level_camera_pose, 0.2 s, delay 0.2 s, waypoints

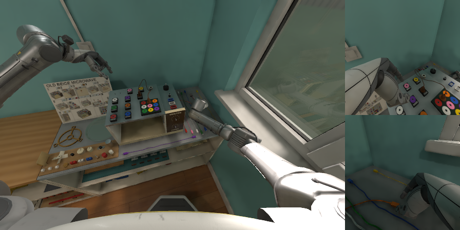R 213 685 692, -23 87 44, 89 0 46, 10, tips 15 32 135, 16 70 136, 7 47 80, -11 44 71. L -322 296 533, 49 87 0, 0 0 -100, 22, tips 14 -24 134, 16 -77 136, 7 -47 80, -11 -43 71. Base. Head 0 49. Camera 1482, 0 75 66, 100 0 0
R553671423477587544589500546010t500500500i500500500m500500500r500500500 L419574383549587500500500400022t500500500i500500500m500500500r500500500 B500500500 E500500

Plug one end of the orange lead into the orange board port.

R552676425477587544589500546010i500499500r500500498 L419574383548588500500500400022t499501500m500500501 E499500
